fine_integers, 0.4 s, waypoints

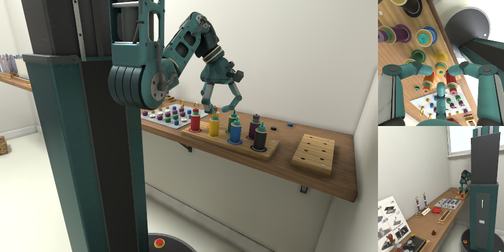R 122 239 91, 1 0 -100, -87 -50 -1, 36, tips 0 -27 136, 22 13 136, -22 13 136. Base. Camera 373 -322 278, -49 80 -36, 85 53 3
12227,23933,9110,-27125,15736,-55,3563,0,-2692,13596,2204,1273,13632,-2250,1299,13562,0,0,0

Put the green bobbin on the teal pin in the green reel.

6675,36430,8995,-26854,16218,15,3790,0,-2763,13624,2349,1336,13674,-2375,1325,13652,-2,-1,1
